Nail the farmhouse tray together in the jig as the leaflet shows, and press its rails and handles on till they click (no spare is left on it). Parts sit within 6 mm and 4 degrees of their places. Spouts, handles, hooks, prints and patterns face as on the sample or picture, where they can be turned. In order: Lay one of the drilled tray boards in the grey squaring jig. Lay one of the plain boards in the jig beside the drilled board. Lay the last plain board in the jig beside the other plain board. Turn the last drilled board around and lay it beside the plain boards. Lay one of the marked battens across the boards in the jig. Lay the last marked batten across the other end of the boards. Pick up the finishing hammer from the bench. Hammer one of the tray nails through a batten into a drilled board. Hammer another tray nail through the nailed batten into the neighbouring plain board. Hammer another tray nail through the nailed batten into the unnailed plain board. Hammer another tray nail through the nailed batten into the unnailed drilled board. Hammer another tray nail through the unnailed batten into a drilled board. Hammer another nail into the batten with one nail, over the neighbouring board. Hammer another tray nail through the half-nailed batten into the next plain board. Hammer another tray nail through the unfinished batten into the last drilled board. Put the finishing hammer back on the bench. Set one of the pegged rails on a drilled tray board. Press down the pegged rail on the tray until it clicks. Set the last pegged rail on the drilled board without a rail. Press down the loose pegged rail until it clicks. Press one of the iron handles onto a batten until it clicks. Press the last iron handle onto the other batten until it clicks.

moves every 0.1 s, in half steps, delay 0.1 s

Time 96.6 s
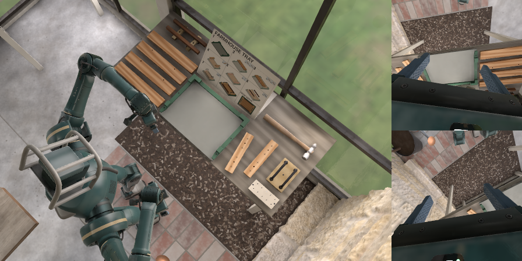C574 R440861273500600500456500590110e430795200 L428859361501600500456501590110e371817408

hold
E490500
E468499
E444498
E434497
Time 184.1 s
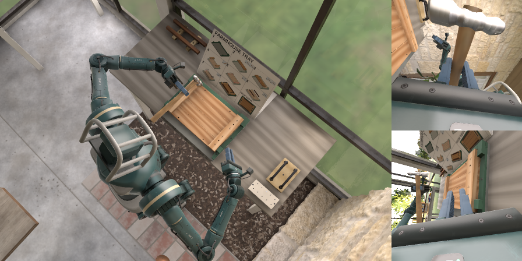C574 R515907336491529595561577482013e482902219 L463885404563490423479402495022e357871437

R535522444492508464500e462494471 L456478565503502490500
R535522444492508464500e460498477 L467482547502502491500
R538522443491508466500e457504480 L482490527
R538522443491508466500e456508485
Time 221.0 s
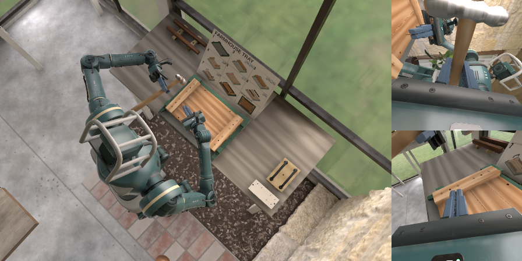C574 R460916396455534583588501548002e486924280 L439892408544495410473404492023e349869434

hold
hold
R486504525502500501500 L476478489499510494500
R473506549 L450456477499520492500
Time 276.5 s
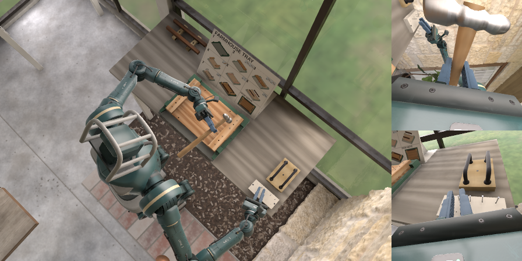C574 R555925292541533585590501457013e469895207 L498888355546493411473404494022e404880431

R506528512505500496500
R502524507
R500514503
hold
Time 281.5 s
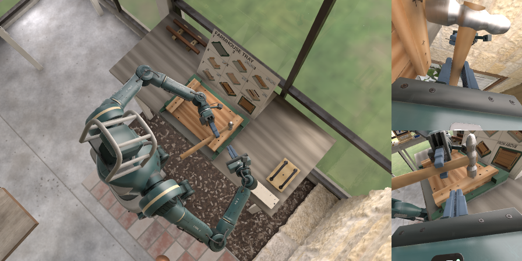C574 R516915343461533586591500542002e496902233 L502916355542505410505400497025e413885424

L480382503502500464500
L510582500500500530500
L526682499499498562500e546536462
L503520500498500506500e504500498
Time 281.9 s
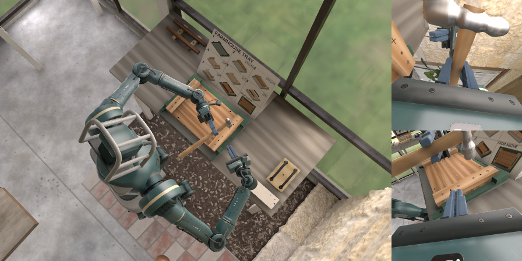C574 R515915342461533586591500542002e496902233 L501908355544503410496400494022e410883427

R498498499 L475346504503498447500e457464537
L483388502501500466500e472476524
L513586500500500533500e523512482
L526684499497500563500
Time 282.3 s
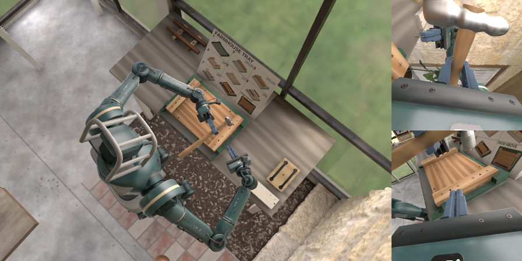C574 R516915343460533586591500542002e496902233 L499897355544497410481402495022e408881429

L503522500500500507500
L474346505504498448500
L480386503499500464500
L513588500499498532500e526508482
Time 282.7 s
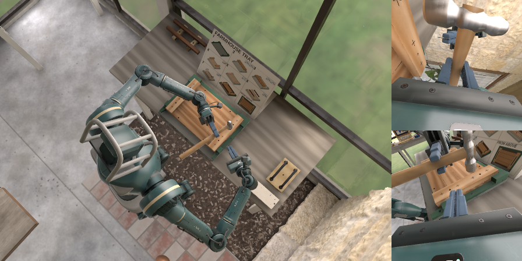C574 R516915342461533586591500542002e496902232 L501909355544503410495400494023e408883428

L528684499497498563500e550530460
L504518501500500507500
L474348505503498450500
L480388503501500466500
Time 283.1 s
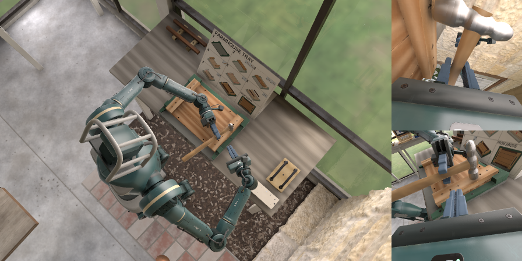C574 R516915342461533586591500542002e496902232 L502915355544505410501400495023e412885425

L511588498500500533500
L528684499499500562500e551534459
L504522501498500506500e508500496
L474346505503498450500
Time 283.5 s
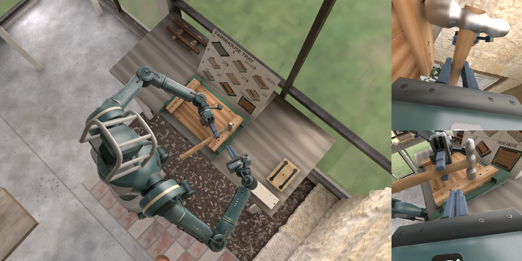C574 R516915342461533586591500542002e496902232 L502917355542505410504400496025e413886424

L480388503501500466500
L511586498500498533500
L528682499497498563500
L504522501498500506500e506504495
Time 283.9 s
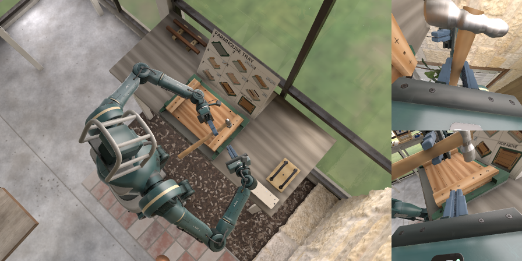C574 R515915342461533586591500542002e496902233 L501909355544504410496400494022e410884427

L475346504503498447500e459462537
L470318503500502440500
L483408500502502471500
L496482499
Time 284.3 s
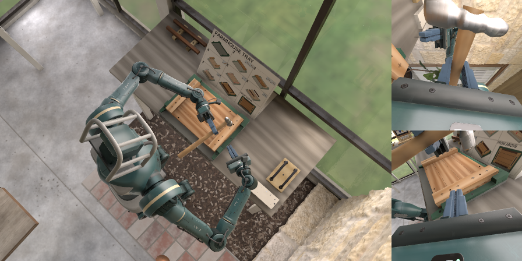C574 R515915343460533586591500542002e496902233 L498894355543495410476403494022e407881429

hold
hold
hold
hold
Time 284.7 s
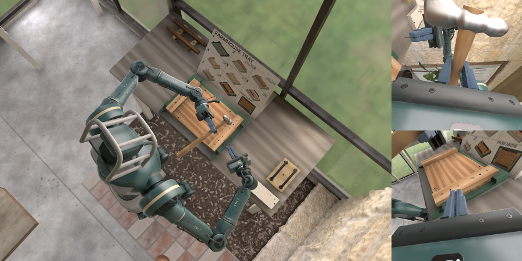C574 R516915342461533586591500542002e496902233 L498891355543494410475403494022e406880430

L505496504497498500500
L510512507497496508500
L522608507497496540500
L535714504499496574500
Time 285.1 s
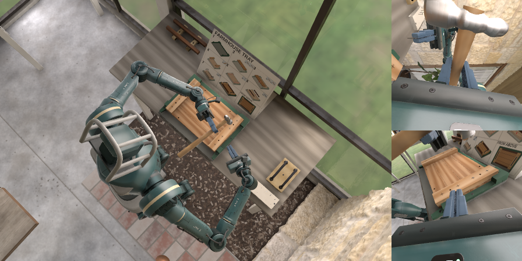C574 R515915342461533586591500542002e496902232 L500895356544495411481402496022e406881430

L520642500499498547500
L488430499502500474500e481480518
L468328503501500443500
L492452501500500487500
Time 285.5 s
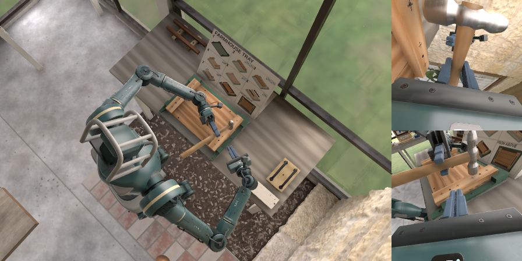C574 R516915342460533586591500542002e496902232 L501905356545500411492400496023e410884426

L523658500498498556500
L523638500498498546500
L490428500499500474500e482482517
L465308503501500438500
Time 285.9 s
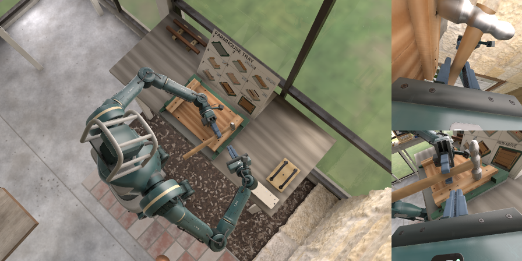C574 R516915342461533586591500542002e496902232 L503917356545506411504400496024e413886424

L474340501500500450500
L490442497499502482500
L500494500
hold
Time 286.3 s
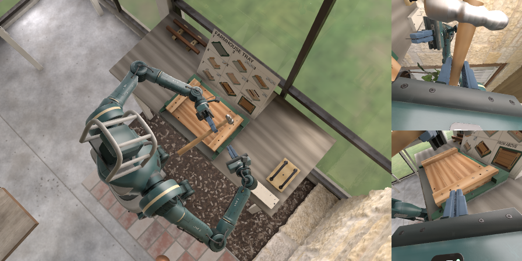C574 R515915342461533586591500542002e496902232 L499891356545493411476403495023e406881430

hold
hold
R488504526 L484488501501506496500
R476508552 L465474503503512492500
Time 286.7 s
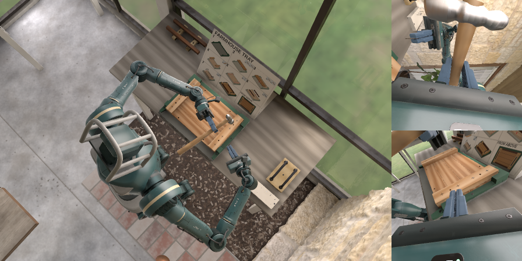C574 R515915343461533586591500542002e496902232 L498891356544493410476403496023e406881430

R468508569502502501500 L451464508503516490500
R467508570 L446462509503520490500
R473514552 L452466507503518490500
R485520529 L465474503502514491500
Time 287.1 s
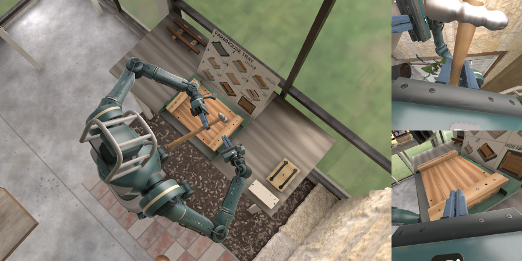C574 R509918357461532586591500541002e497907242 L488884358531492405470405498023e402877433

R496526509 L482486501
R500528500
R498520499
R498522499498500499500
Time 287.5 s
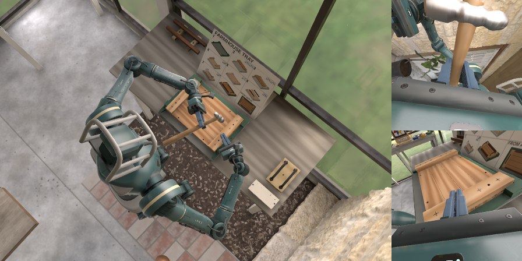C574 R508921360461531587591500541002e496910245 L484881358527492404467406498023e400875434

R498524499
R500524497
R500526497
R500528497
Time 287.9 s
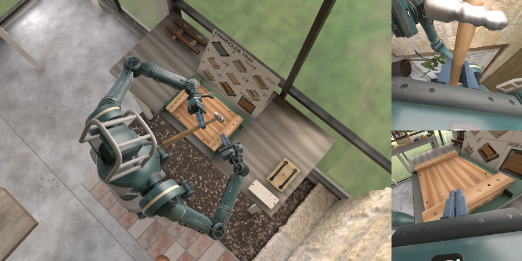C574 R508921360461529587591499541002e495910245 L484881358527492404467406498023e400875434

R500530497
R500532497
R500534497
R500536497
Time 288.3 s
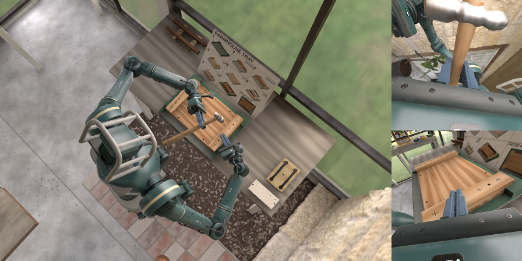C574 R508922360461529588591499541002e495911245 L484881358527492404467406498023e400875434

R500538497
R500540497
hold
hold
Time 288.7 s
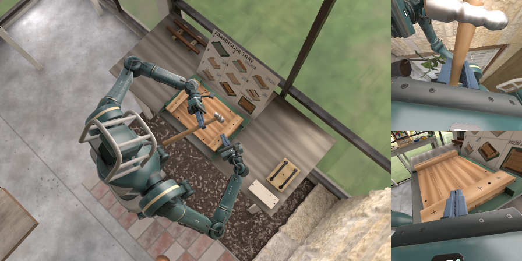C574 R508923360461528588591499541001e495911245 L484881358527492404467406498023e400875434

hold
L503500502
L505500504
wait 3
R498518499496500499500
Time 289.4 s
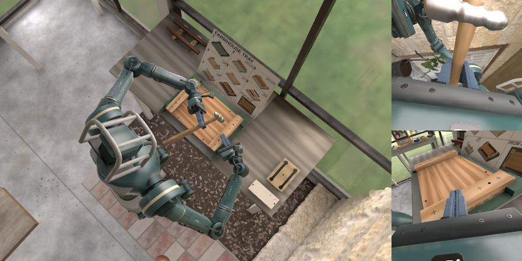C574 R508923360461528588591499541001e495912245 L484881358527492404467406498023e400875434

R500506500498500499512
R500502500498500499500
hold
hold
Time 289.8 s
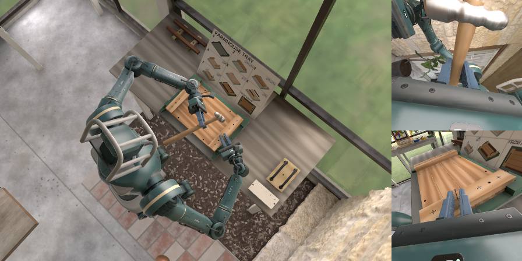C574 R508923360461528588591499541013e494912245 L485882358527492404468405499023e400875434

hold
hold
R507480480 L500506480500500500500
R519462459500502500500 L501510463
R537466438499512502500 L501510456500500503500
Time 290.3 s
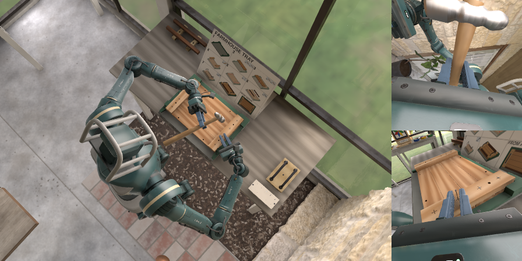C574 R508922358461528588591498541013e495911243 L485882357527492404468405498023e400875434

R551480426499522502500 L503530462502500511500
R557494421500528500500 L521644476508498549500e536520479
R560502420498532499500 L532722487512496574500e554532465
R563508420497534500500 L506554499502498514500e510510493
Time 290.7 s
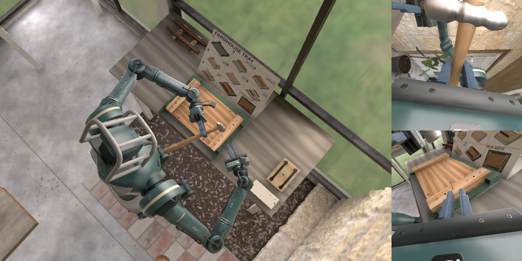C574 R518916343474529592596499527013e492903229 L487896349528500404485401496023e406878431

R563506420499534502500 L476356505494500448500
R557504421499534502500 L490464503501500488500
R559506422497532500500 L519658494509500552500
R565512421497532500500 L510564497498500519500e514516488
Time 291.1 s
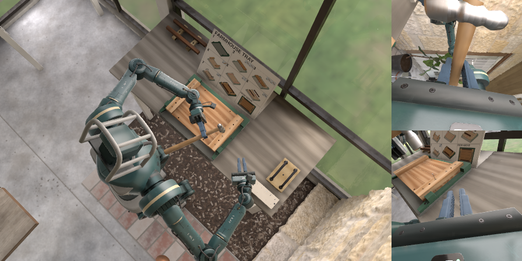C574 R531917325498530595600500502013e485894215 L487898349529502404486401494023e406878431

R564508418497534500500 L479352504493500447500
R557504418497534500500 L486440505499500482500
R560506417499534502500 L518648496509500547500
R563518420499530502500 L514588498501500526500e522520484
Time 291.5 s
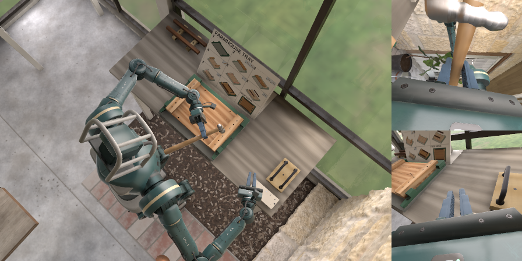C574 R545918308522532592597500477013e477890208 L486898349529501404485401494023e405878431

R559520422497526500500 L482356504491502448500e465470526
R542520434498520499500 L467314507491500438500
R530524447 L479404502497502465500
R520524470500504500500
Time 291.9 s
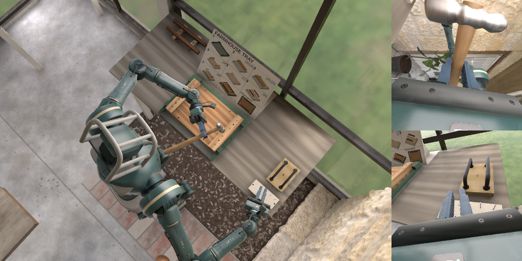C574 R557922293538533586592500460013e471892206 L486892349528496404478403497023e404877432

R510510490 L504498501
hold
R497500500
L500500500
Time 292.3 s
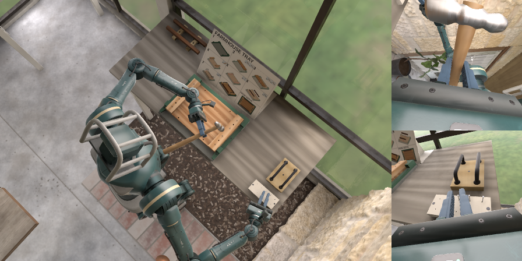C574 R560925287541532585590500457013e471894207 L485887349527493404471404498022e403877432

hold
hold
hold
L498498499
L497498498
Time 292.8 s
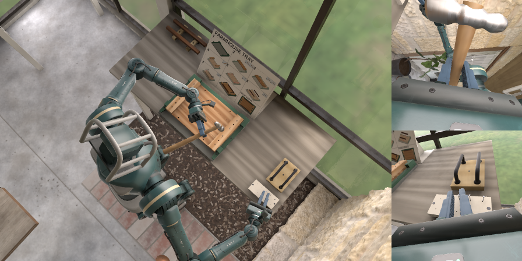C574 R560925287541533585590500457013e471894207 L485888349527494404471404498022e403877432

L497498498
hold
hold
R504512508
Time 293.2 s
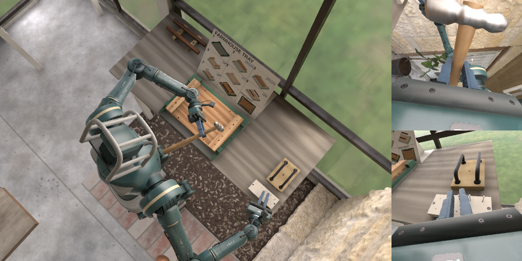C574 R560925287541533585590500457013e471894207 L484888349527494404471404498022e403877432

R508524516502500501500
R508528513503500500500
R504526508
hold
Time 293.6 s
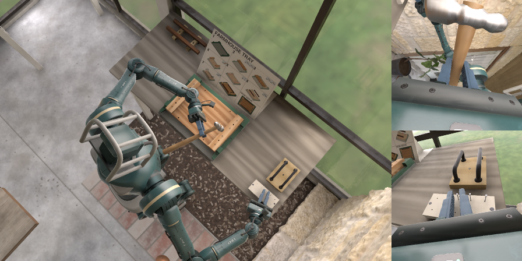C574 R561930290541531586590501457013e472898210 L485888349527494404471404498022e403877432

R500504500
hold
R500500500500500500487
hold
hold
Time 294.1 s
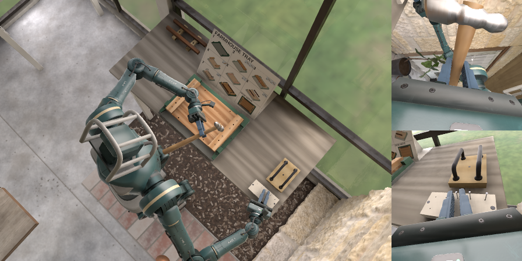C574 R561931290541531586590500457008e472899211 L484888349527494404471404498022e403877432

hold
hold
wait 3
R500486500 L502496501499498502500
R500468500 L508518503500498510500
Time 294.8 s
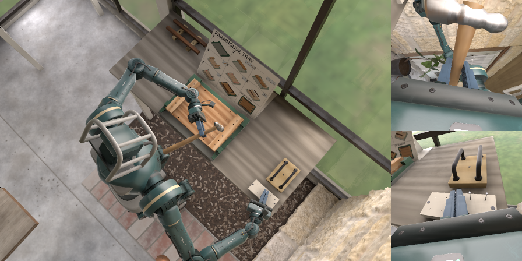C574 R561931290541532586590500457002e472899211 L484888349527494404471404498022e403877432

R500448500 L524630498507498548500
R495436504500498500500 L535724494512498577500e557538461
R475446524500488500500 L510570497502498521500e517514488
R447462543500476500500 L478350506494498445500e458472529
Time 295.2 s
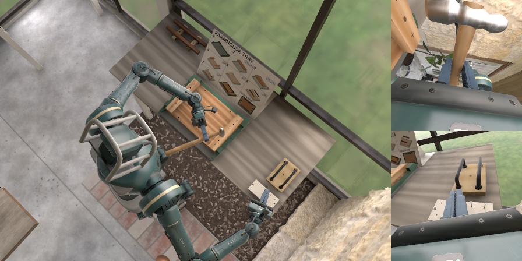C574 R561921290540532586590500457002e473893207 L489913349528506404504400495023e410882428

R432476554500470500500 L485426506498500476500e477482518
R428490556500466500500 L518644496510500550500e541522473
R431502558500466500500 L518604496505500534500e527520481
R431500558500466500500 L483370502493500452500e465478523
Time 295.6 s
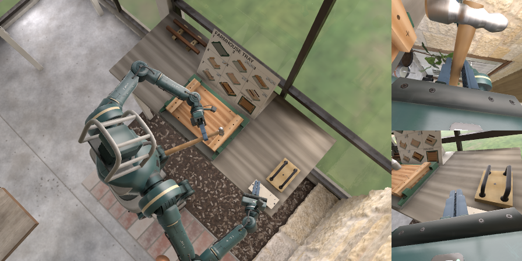C574 R549915299525532591597500474002e475890206 L487905349529502404493400496023e409882428

R424496558500466500500 L478390506495500466500
R425496553500466500500 L510594497506500532500
R432502554500468500500 L522646497505498546500
R433502555499468502500 L492438501495500476500e482492511
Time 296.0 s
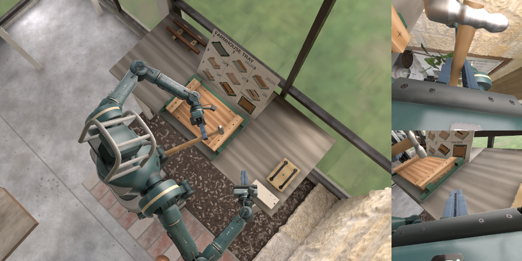C574 R531915313497533595600499503002e479889209 L488909349529505405498400495023e408881429

R425496553500466500500 L475360506495500454500e460468530
R426496552500466500500 L501520498502500507500e511498496
R434500551500470500500 L524664495506500555500
R449500541500476500500 L504514501498500503500
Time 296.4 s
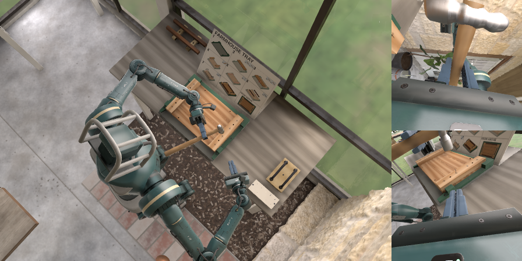C574 R515915325474533591596500528002e486891214 L487905349530503405492400495023e407880430

R454498531500480500500 L474324508493498440500
R472498517500488500500 L471330505493500442500e460464530
L487436500e487482510
R503502500
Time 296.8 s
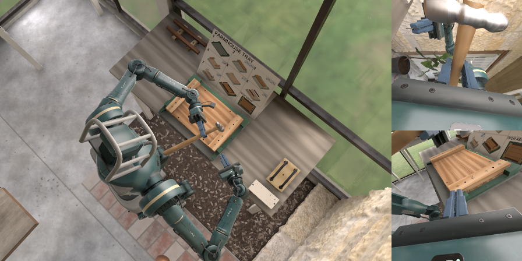C574 R506915332461533586591500542002e490895220 L485890350529494404474404498023e403878432

L500498500
hold
L500498500500500497500
hold
